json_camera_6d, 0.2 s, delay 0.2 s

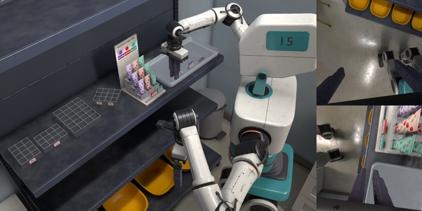R 80 -148 1570, 3 71 70, -72 -47 51, 18. L 92 226 1154, 4 71 70, 33 -67 66, 128. Base. Camera 2079, -4 -71 -70
{"right": {"position": [0.080, -0.148, 1.570], "rotation": [-0.696, 0.520, -0.496, -0.717, -0.470, 0.515], "gripper": 0.018}, "left": {"position": [0.092, 0.226, 1.154], "rotation": [-0.942, -0.204, 0.266, 0.332, -0.674, 0.660], "gripper": 0.128}, "base": [0.000, 0.000, 0.000]}

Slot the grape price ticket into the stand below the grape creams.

{"right": {"position": [0.144, -0.217, 1.650], "rotation": [-0.704, 0.520, -0.484, -0.709, -0.473, 0.524], "gripper": 0.018}, "left": {"position": [0.091, 0.225, 1.154], "rotation": [-0.942, -0.204, 0.266, 0.332, -0.672, 0.662], "gripper": 0.128}, "base": [0.000, 0.000, 0.000]}
